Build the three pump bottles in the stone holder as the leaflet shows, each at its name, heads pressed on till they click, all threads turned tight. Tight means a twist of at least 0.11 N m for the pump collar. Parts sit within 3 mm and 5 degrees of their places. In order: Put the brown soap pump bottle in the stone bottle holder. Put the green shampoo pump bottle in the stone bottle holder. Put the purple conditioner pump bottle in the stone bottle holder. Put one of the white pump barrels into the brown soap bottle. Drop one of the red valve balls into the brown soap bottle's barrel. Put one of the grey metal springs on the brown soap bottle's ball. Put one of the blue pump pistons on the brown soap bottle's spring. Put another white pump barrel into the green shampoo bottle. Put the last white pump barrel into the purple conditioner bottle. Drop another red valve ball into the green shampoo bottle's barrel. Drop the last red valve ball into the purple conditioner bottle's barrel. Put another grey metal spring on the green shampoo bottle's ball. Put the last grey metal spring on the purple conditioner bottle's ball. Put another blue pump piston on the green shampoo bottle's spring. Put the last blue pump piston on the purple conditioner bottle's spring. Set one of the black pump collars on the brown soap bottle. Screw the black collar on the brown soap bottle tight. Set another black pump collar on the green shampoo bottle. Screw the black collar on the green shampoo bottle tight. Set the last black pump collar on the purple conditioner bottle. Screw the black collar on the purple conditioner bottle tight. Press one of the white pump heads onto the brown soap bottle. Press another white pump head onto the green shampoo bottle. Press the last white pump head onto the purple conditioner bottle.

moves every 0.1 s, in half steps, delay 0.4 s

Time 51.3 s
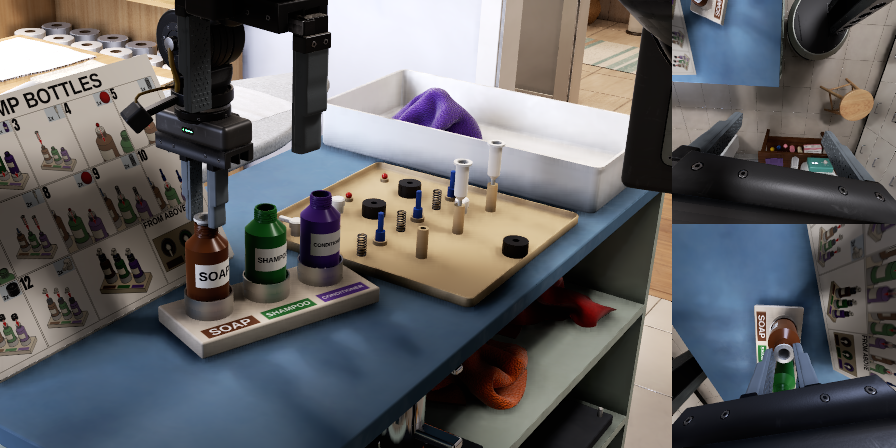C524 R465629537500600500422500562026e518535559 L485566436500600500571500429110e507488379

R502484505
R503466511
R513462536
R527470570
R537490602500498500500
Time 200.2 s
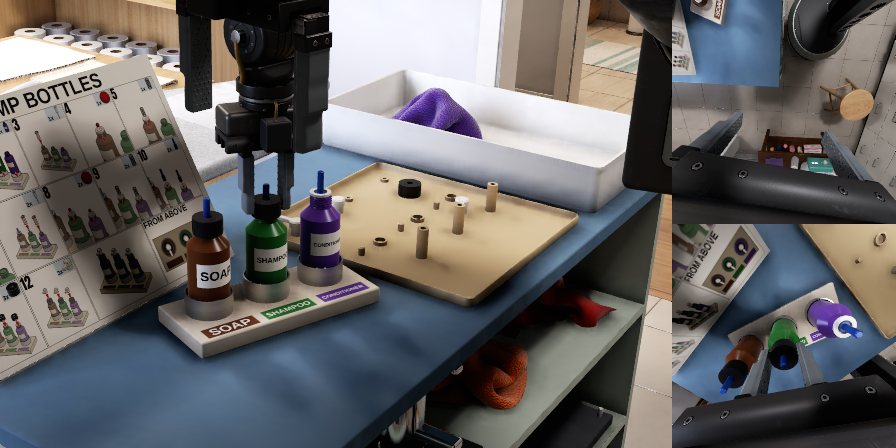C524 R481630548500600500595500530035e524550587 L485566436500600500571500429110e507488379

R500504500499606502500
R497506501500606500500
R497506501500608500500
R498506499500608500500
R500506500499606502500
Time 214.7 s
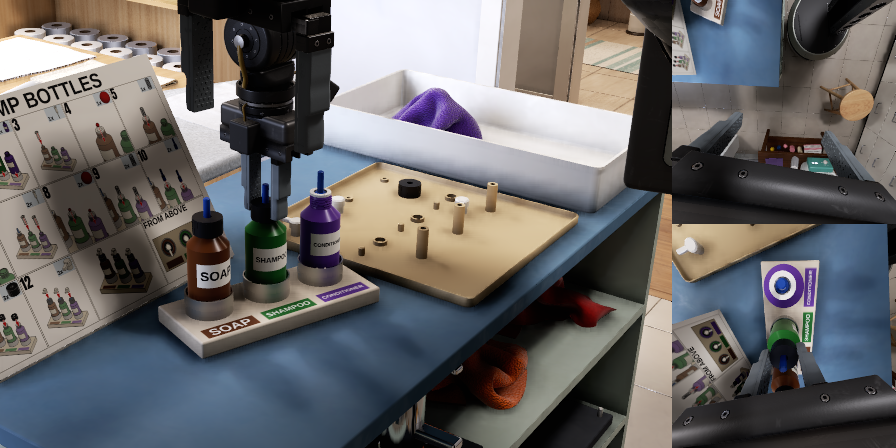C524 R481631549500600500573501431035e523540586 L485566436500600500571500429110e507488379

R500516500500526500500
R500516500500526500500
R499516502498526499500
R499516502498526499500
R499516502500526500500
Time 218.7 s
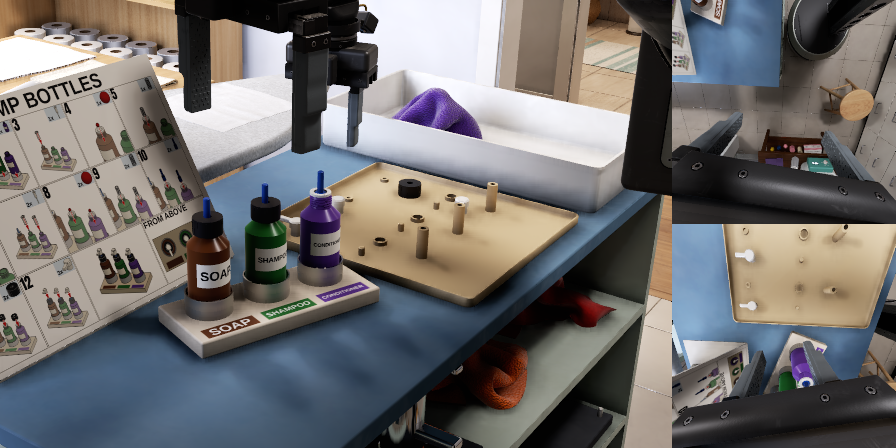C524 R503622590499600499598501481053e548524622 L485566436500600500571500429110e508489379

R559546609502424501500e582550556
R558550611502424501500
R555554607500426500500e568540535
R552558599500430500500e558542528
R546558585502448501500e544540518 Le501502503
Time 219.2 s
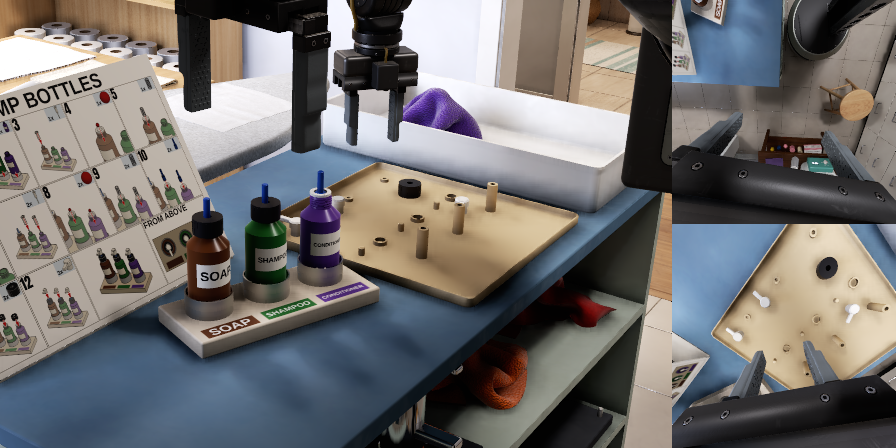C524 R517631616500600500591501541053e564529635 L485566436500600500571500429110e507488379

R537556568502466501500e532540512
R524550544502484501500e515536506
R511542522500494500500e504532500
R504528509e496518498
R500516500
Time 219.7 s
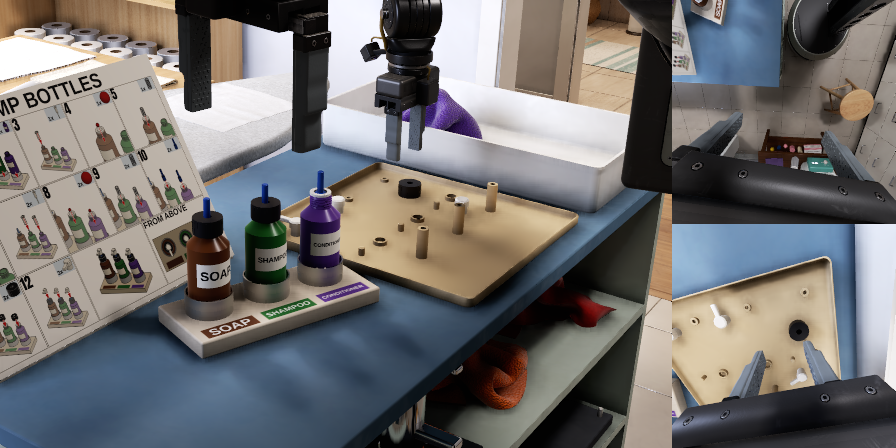C524 R531646641500600499556500583053e580540643 L485566437500600500571500429110e507488379

R498504499502500501500
hold
hold
hold
R500514500
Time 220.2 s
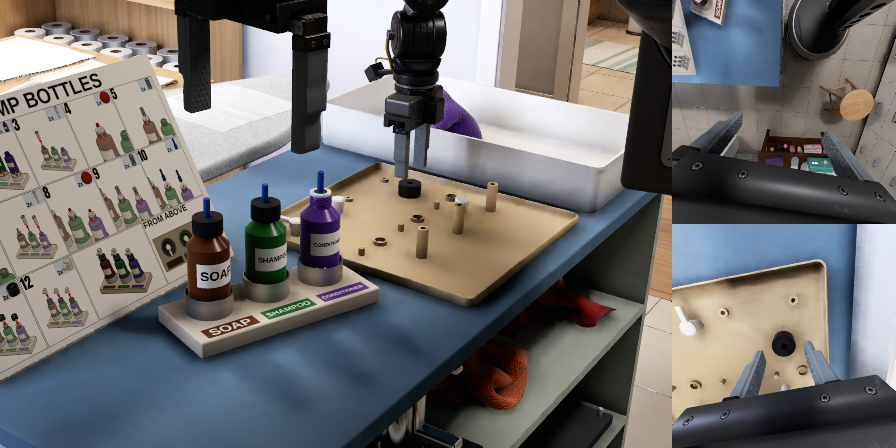C524 R533654645500600499552500585053e581546644 L485566436500600500571500429110e507489379

R500528500
R501536498
R500532500
R502524501
R502514501
hold
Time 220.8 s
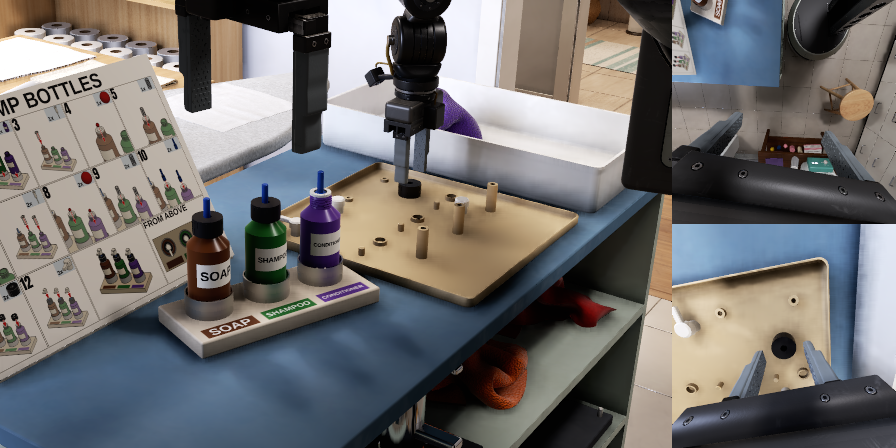C524 R533657645500600500552500585053e581548643 L485566436500600500571500429110e507489379

hold
hold
R500500500500500500460
R500500500500500500460
R500500500500500500460
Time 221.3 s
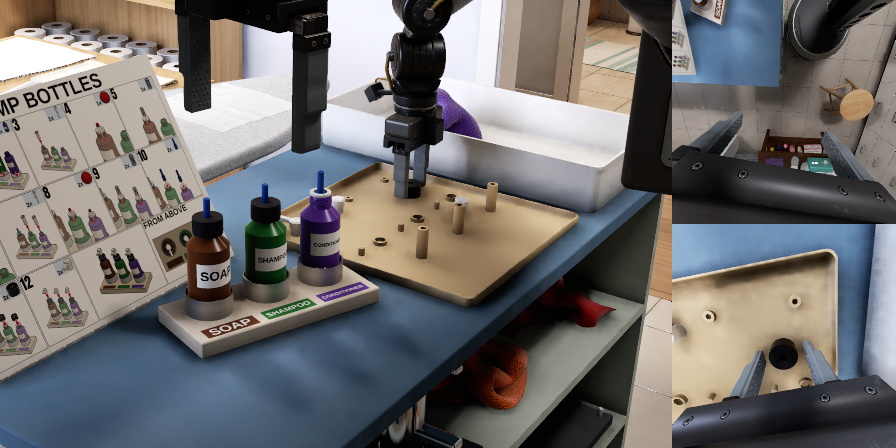C524 R533662645500600500552500585053e579551642 L485566436500600500571500429110e507488379

R500500500500500500460
hold
hold
R499486497500498500500
R496466491500496500500
R490442472500480500500
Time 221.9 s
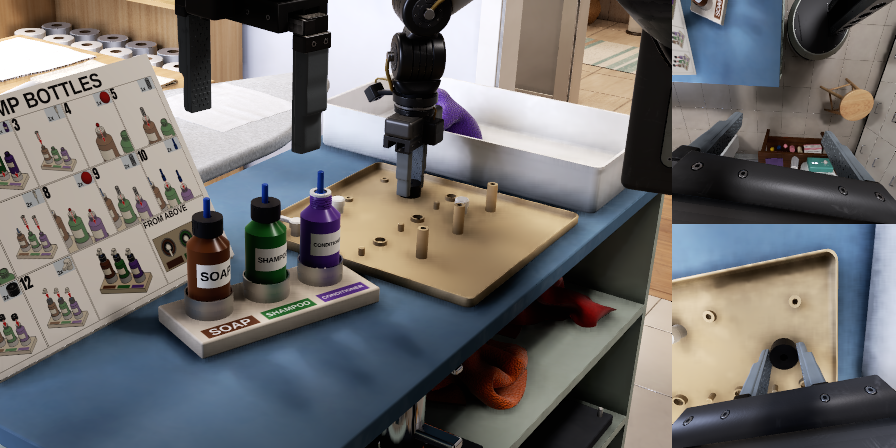C524 R533662645500600500552500585035e579551642 L485566436500600500571500429110e507489379

R478426446500454500500
R471422425500430500500
R465426415498414499500
R463434411499404497500e452450480
R463442411499402497500e444448473
R462444408500402500500e440450467
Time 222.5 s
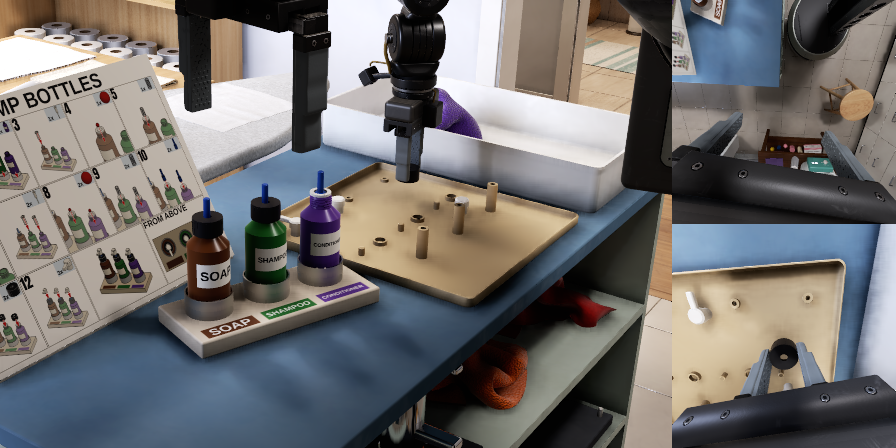C524 R531652640500600500539500592035e580545643 L485566437500600500571500429110e507488379

R464446407500404500500
R463448406500404500500
R461450406498402499500
R460454403498402499500
R458454402500402500500e435456439
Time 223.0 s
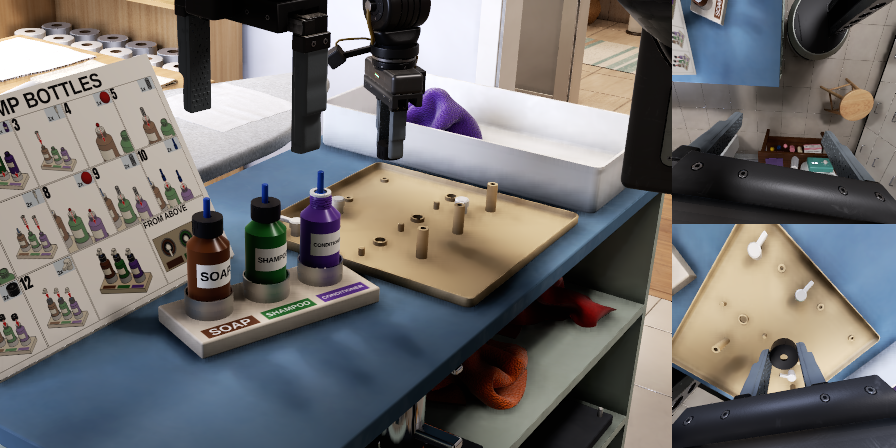C524 R522635618500600500459500591035e569532638 L485566436500600500571500429110e507488379

R460458403500404500500e436456433
R461460401500402500500e438458428
R460466398500404500500
R458472397500410500500
R460486403498426499500
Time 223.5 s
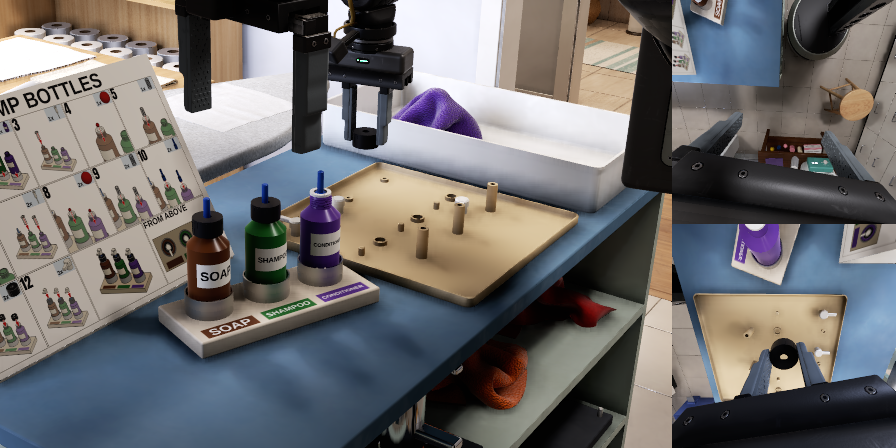C524 R512623594500600500404500528035e553522626 L485566436500600500571500429110e507488379

R465504415498450499500
R476524442500474500500
R488538471
R497536492
R502524501
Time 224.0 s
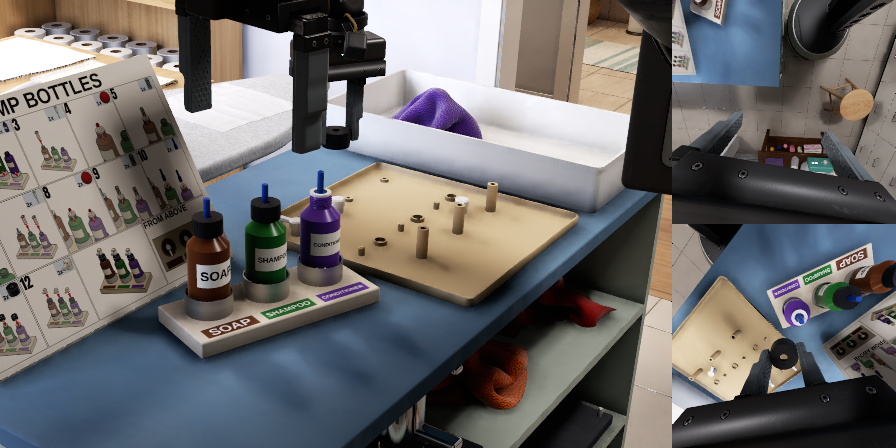C524 R501615568500600500413500451035e537514606 L485566436500600500571500429110e507488379

R501510503
hold
R500502500
hold
hold
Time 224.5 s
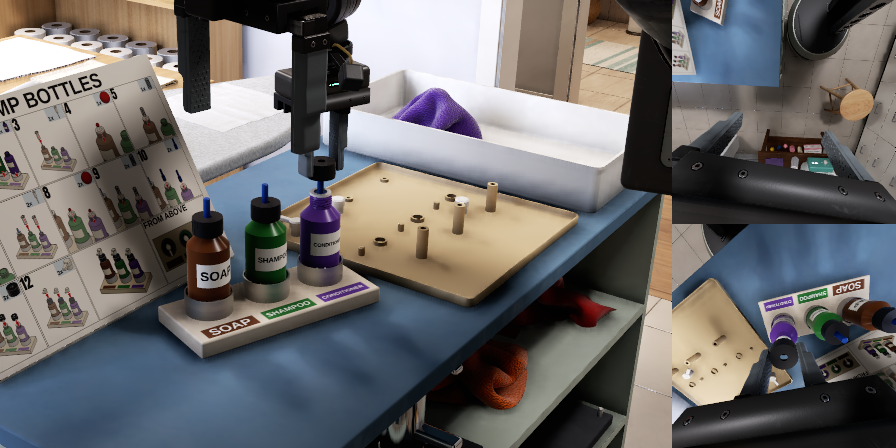C524 R498622560500600500419500442035e532519599 L485566436500600500571500429110e507488379

hold
R502502501
R502504501
R500508500
R500510500
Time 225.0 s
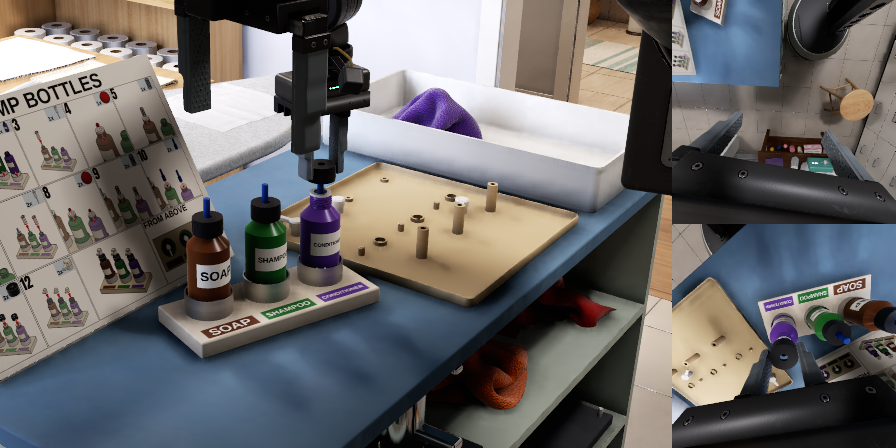C524 R498623560500600500419500442035e532520600 L485566436500600500571500429110e507488379

R500512500
R500512500
R500510500
R500510500
R500510500
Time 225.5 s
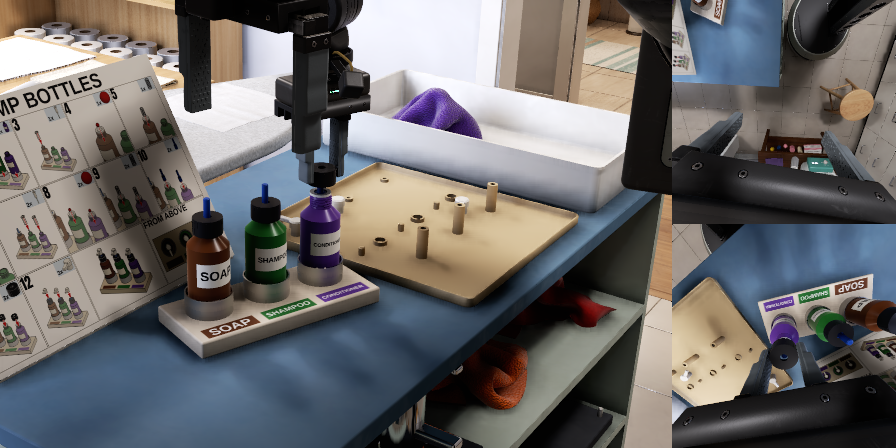C524 R498624561500600500419500442035e531521599 L485566436500600500571500429110e507488379

R500512500
R500512500
R500512500
R500510500
R500510500
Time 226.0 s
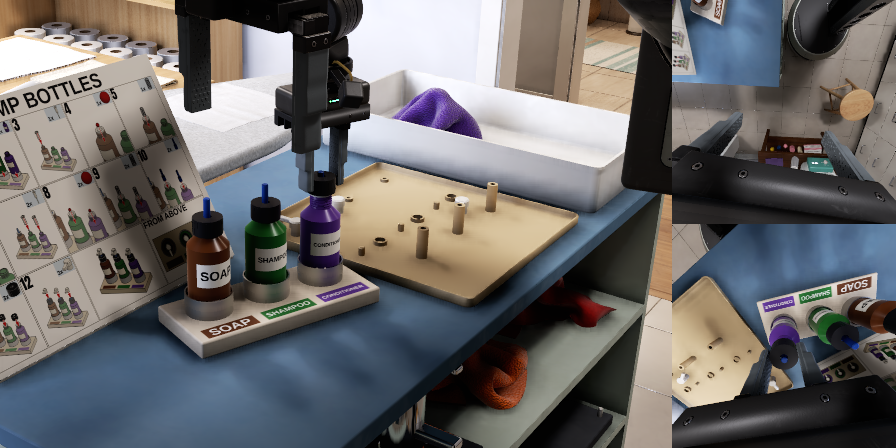C524 R498627561500600500419500442035e531523599 L485566436500600500571500429110e507488379

hold
R500500500
hold
hold
hold
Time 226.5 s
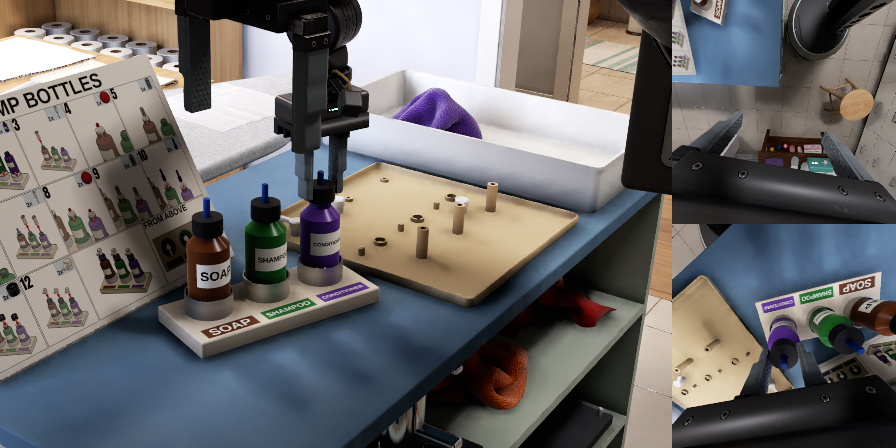C524 R498630561500600500419500442035e530525599 L485566436500600500571500429110e507488379

R502500501
hold
R502500501500522500500
R500502500500562500500
R500506500500592500500
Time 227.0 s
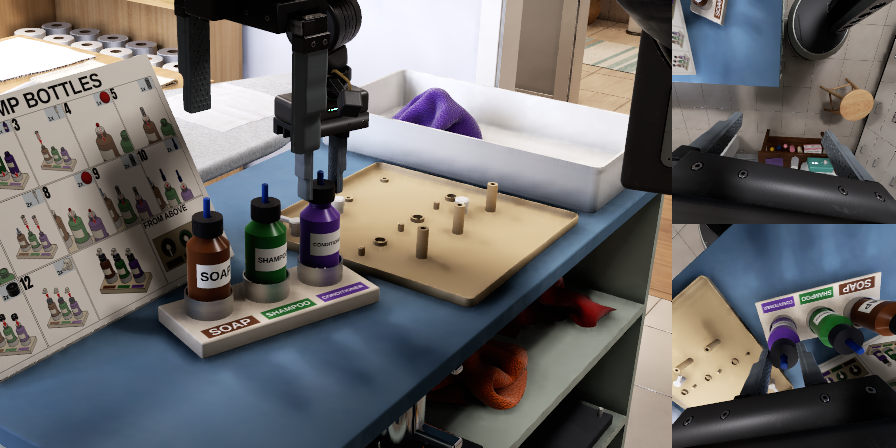C524 R498630561500600500419500442035e530525599 L485566436500600500571500429110e507489379

R500506500500604500500
R500506500500606500500
R500506500500608500500
R500504500500608500500
R500504500500606500500
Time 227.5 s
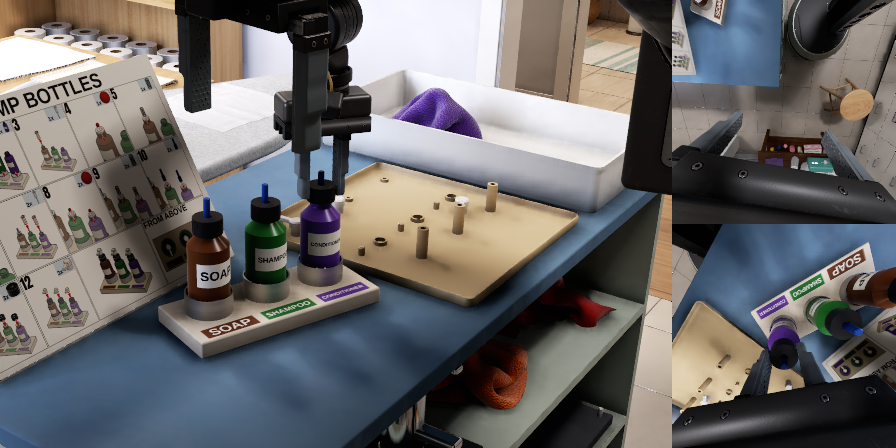C524 R498630561500600500403500475035e531527600 L485566436500600500571500429110e507488379

R500504500500608500500
R500506500500606500500
R499506502500608500500
R499504502500608500500
R499506502500608500500
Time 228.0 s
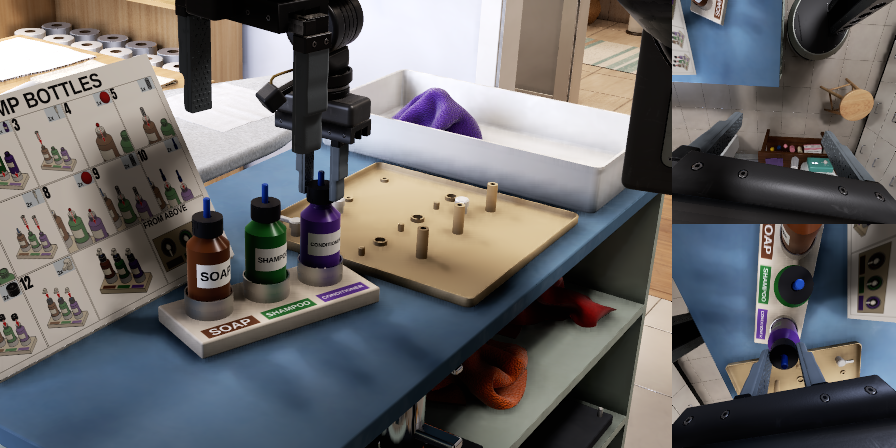C524 R498630560500600500422500562035e531533603 L485566436500600500571500429110e507489379

R500506500500606500500
R500506500500606500500
R499504502500606500500
R499504502500606500500
R499504502500608500500
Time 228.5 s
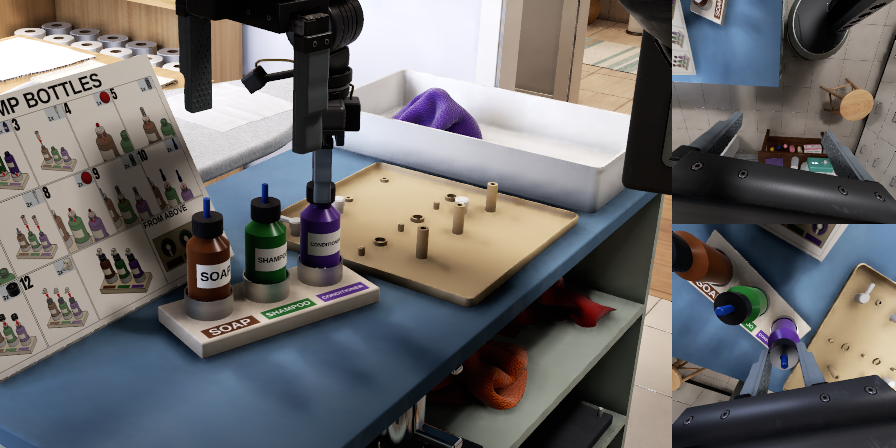C524 R498630560500600500513500599035e533540605 L485566436500600500571500429110e507488379

R500506500502606501500
R499506502500608500500
R499504502500606500500
R499504502500608500500
R499506502500606500500
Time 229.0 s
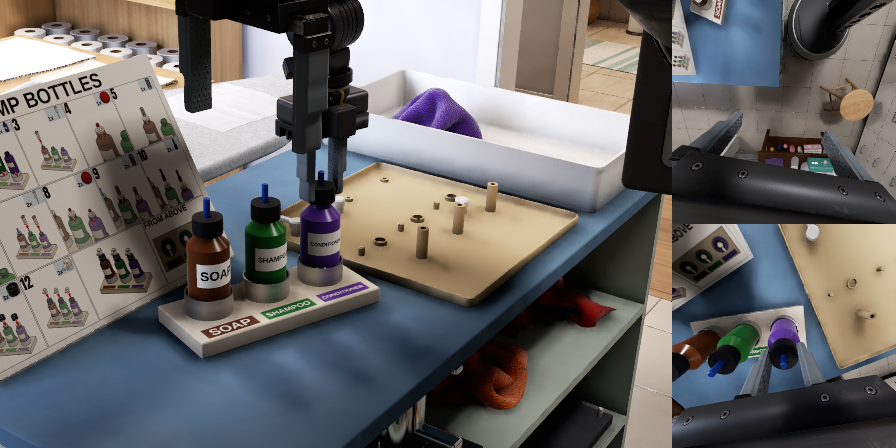C524 R498630560500600500582500558035e533545606 L485566436500600500571500429110e507488379

R500506500500608500500
R500506500500608500500
R500506500500606500500
R499506502500606500500
R499506502500606500500
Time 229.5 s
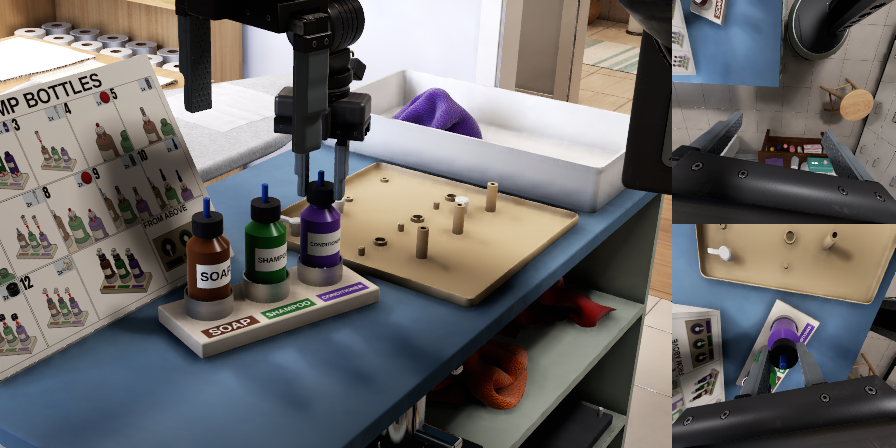C524 R498630560500600500595500469035e534550606 L485566436500600500571500429110e507488379

R499506502500608500500
R500506500500598500500
R500506500500560500500
R500506500500524500500
R500504500500504500500
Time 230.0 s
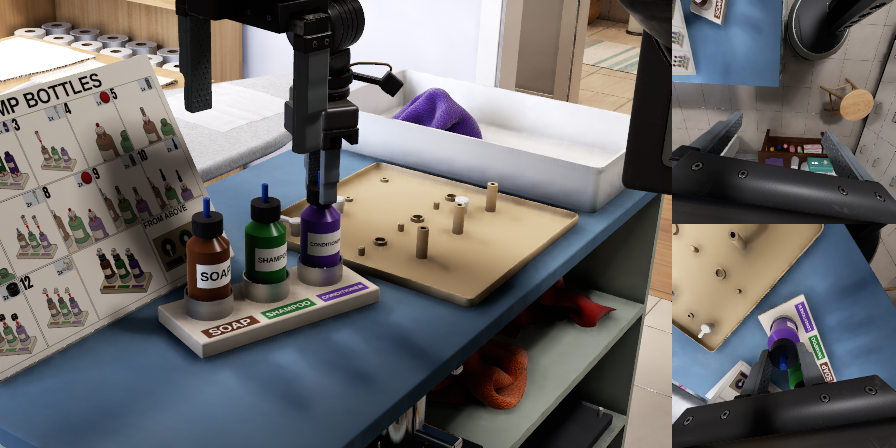C524 R498630560500600500532500405035e534550606 L485566436500600500571500429110e507488379

hold
R500500500
hold
hold
hold
